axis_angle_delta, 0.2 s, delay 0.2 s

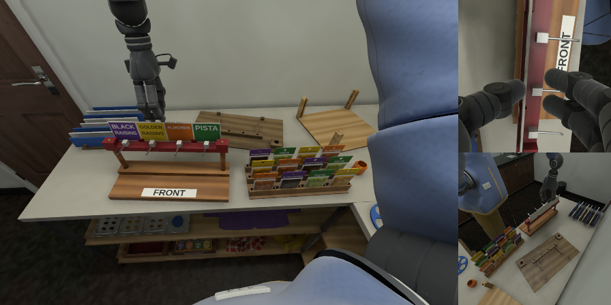R 668 25 286, -16 3 -99, -93 32 16, 18, tips 0 -21 176, 15 19 178, -15 20 178. Base. Camera 132 -29 635, 64 -21 -74, -32 -95 0

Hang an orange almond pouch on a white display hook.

position: 0.0 -0.1 0.0; gripper: 1.7; thumb: 0.0 0.0 0.0; index: 0.0 0.0 0.1; middle: 0.0 0.0 -0.1
base: -0.4 1.0 -1.1
